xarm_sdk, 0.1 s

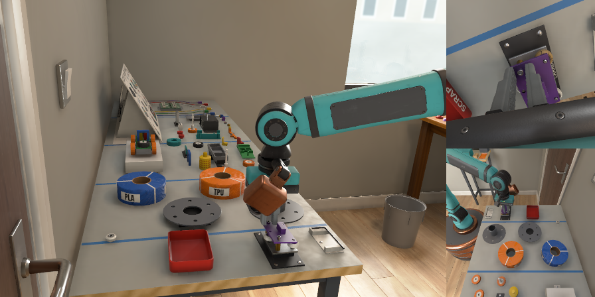R 619 -150 61, -1 0 -100, -100 2 1, 14. Base. Camera 818 615 494, -11 -94 -32, -99 10 4
arm.set_servo_cartesian([618.9, -150.3, 60.7, 179.6, 0.0, -91.0])
arm.set_gripper_position(111)
base.move(0.0, 0.0, 0.0)

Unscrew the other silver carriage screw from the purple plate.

arm.set_servo_cartesian([618.8, -150.2, 60.5, 180.0, -0.2, -128.0])
